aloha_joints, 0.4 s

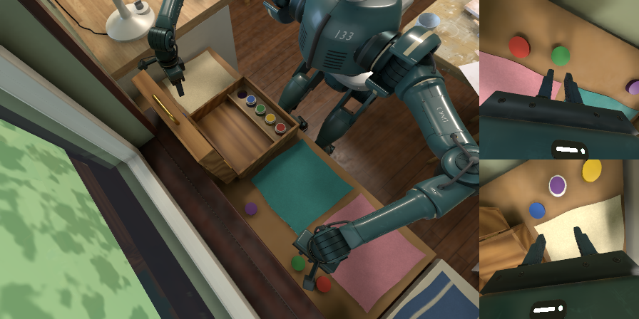R joints 119 51 -123 93 -79 75 -136, 515 -311 112, 12 -3 -99, -14 -99 1, 56. L joints 110 55 -123 75 -79 68 -153, 558 420 66, 16 4 -99, 17 -99 -1, 22. Torso joints 263. Base. Camera 635 324 829, -14 -33 -93, -77 63 -10
[1.914, 0.953, -2.149, 1.311, -1.383, 1.194, -2.677, 0.20, 2.069, 0.898, -2.148, 1.629, -1.370, 1.302, -2.366, 0.51, 0.263, 0.000, 0.000, 0.000]

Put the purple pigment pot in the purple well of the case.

[1.916, 0.953, -2.149, 1.312, -1.382, 1.197, -2.677, 0.20, 1.942, 0.773, -2.162, 1.336, -1.326, 1.231, -2.446, 0.51, 0.262, 0.000, 0.000, 0.000]
